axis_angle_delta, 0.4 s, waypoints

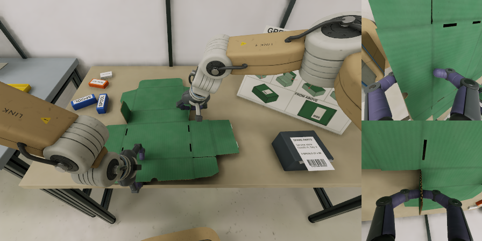R 557 -129 858, 43 9 -90, 9 99 14, 0, tips 0 -10 130, 0 5 130. L 365 63 815, 39 -23 -89, 89 -15 43, 44, tips 0 30 130, 0 -30 131. Base. Head -10 49. Camera 102 -15 1332, 64 -12 -76, -18 -98 0

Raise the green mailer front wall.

right position: -0.2 -0.1 -0.6; rotation: 0.98 -0.14 0.13 0.7; gripper: 0.8; thumb: 0.0 -0.6 0.0; index: 0.0 0.6 0.0
left position: 0.0 0.0 0.0; rotation: -0.57 -0.48 0.67 0.1; gripper: 4.4; thumb: 0.0 0.0 0.0; index: 0.0 0.0 0.0
base: 0.0 0.0 0.0
